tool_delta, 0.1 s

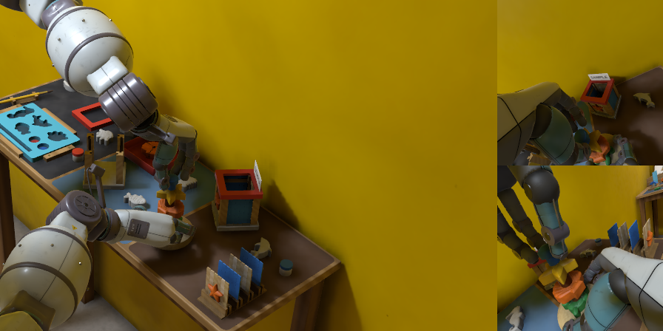R -59 1135 1357, 27 60 76, 94 0 -33, 49, tips 24 11 154, 23 106 155, 8 54 85. L -56 1012 1367, 1 100 1, -55 1 -83, 30, tips 21 -32 153, 33 -83 155, 9 -82 154. Base. Camera 1166, 6 58 81, 100 -10 0

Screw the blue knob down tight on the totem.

R494500504500499500485t495506500i499494500m500500500 L499500500499500500495t500500500i500505500m500505500
